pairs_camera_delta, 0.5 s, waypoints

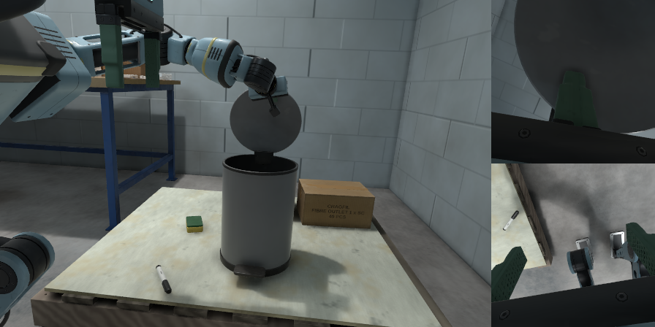R -159 -122 454, -4 97 25, -11 24 -96, 110. L 93 -212 1023, 26 10 96, -96 10 25, 0. Camera 737, 4 -97 -25

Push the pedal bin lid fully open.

L: position x=+7 y=-19 z=+42 rotation rx=-0.5 ry=+1.1 rz=-0.1
